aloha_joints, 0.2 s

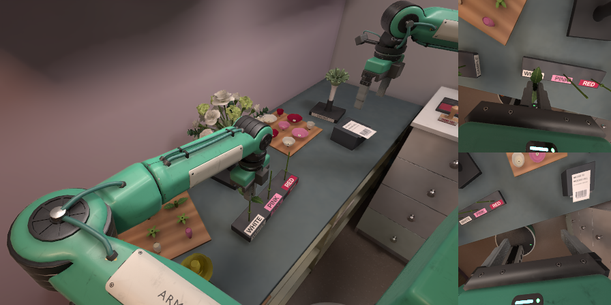R joints 147 66 -123 115 -62 100 -135, 450 -363 335, 0 0 -100, 0 -100 0, 110. L joints 105 28 -100 112 101 -82 96, 497 57 161, 0 -1 -100, 24 -97 1, 10. Torso joints 509. Base. Camera 177 345 687, 62 -43 -65, -59 -80 -3
[1.828, 0.488, -1.752, 1.948, 1.758, -1.423, 1.673, 0.09, 2.567, 1.145, -2.147, 2.007, -1.085, 1.737, -2.354, 1.00, 0.509, 0.000, 0.000, 0.000]

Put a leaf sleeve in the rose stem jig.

[1.793, 0.488, -1.773, 1.956, 1.716, -1.398, 1.682, 0.08, 2.567, 1.145, -2.147, 2.007, -1.085, 1.737, -2.354, 1.00, 0.509, 0.000, 0.000, 0.000]
